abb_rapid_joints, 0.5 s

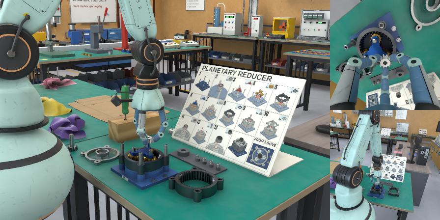R joints 13 25 135 3 16 -48, 328 -78 100, 0 0 -100, 86 52 0, 25, tips 0 -20 146, 18 11 146, -18 11 146. Torso joints 319. Base. Camera -257 -825 452, 63 73 -27, 75 -66 0
MoveAbsJ [13.0,25.4,135.2,3.4,15.5,-47.5], vmax, fine, tool0;
g_MoveTo 25.0;
Set_thumb [0.0,-19.8,145.9];
Set_index [17.7,10.9,145.8];
Set_middle [-18.0,10.6,145.9];
Set_torso [319.2];
Set_base [0.0,0.0,0.0];

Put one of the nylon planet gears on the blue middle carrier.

MoveAbsJ [12.9,28.3,135.0,4.1,12.9,-47.2], vmax, fine, tool0;
g_MoveTo 10.2;
Set_thumb [0.0,-0.1,135.6];
Set_index [-6.0,-3.7,130.6];
Set_middle [6.1,-5.1,130.9];
